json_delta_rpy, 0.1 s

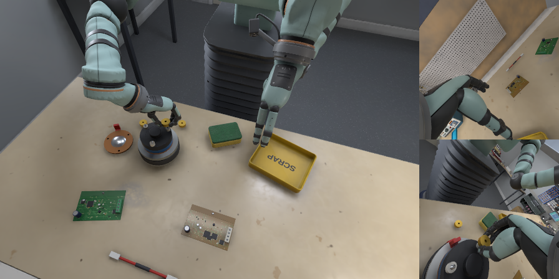R 515 -127 868, 0 0 -100, -59 81 0, 16, tips 13 25 104, 18 56 105, 3 52 104. L 547 120 1011, 0 0 -100, -100 0 0, 81, tips 13 10 103, 18 -89 104, 3 -90 105. Base. Camera 851 103 1353, -54 -17 -82, -32 95 2

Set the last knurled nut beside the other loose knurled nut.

{"right": {"position": {"x": 0.2, "y": 0.1, "z": 4.1}, "rotation": {"roll": -0.1, "pitch": 0.1, "yaw": -0.5}, "grip": 0.01}}
